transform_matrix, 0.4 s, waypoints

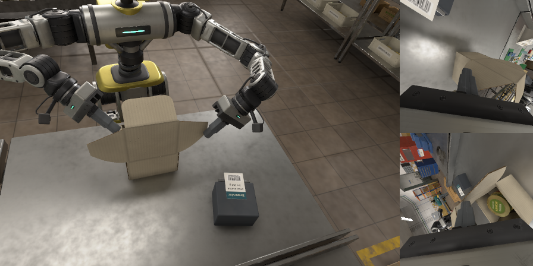R 470 -140 239, 54 61 -58, -42 -40 -81, 0. L 512 118 179, -6 -64 -77, -8 -76 64, 0. Base. Camera 940 -164 745, -57 34 -75, 39 91 12
right matrix: 0.731 -0.421 0.537 0.470 -0.680 -0.401 0.614 -0.140 -0.043 -0.814 -0.579 0.239; gripper: 0.000
left matrix: 0.995 -0.078 -0.061 0.512 -0.099 -0.762 -0.640 0.118 0.004 0.643 -0.766 0.179; gripper: 0.000
base: 0.000 0.000 0.000

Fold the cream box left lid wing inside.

right matrix: 0.731 -0.421 0.537 0.470 -0.681 -0.400 0.613 -0.140 -0.043 -0.814 -0.579 0.239
left matrix: 0.995 -0.078 -0.063 0.475 -0.100 -0.761 -0.641 0.104 0.002 0.644 -0.765 0.178
